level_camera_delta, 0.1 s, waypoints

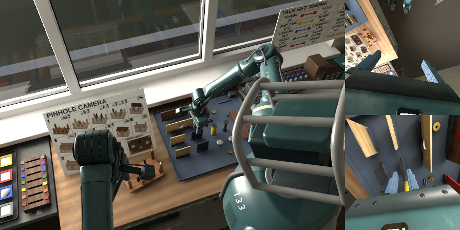R 92 1143 857, -1 100 0, -32 -1 95, 24. L -140 659 299, 0 100 0, -28 0 -96, 110. Base. Camera 1226, -1 77 63, 100 2 0

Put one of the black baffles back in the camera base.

R500517499500500501500 L500501500 B500500500
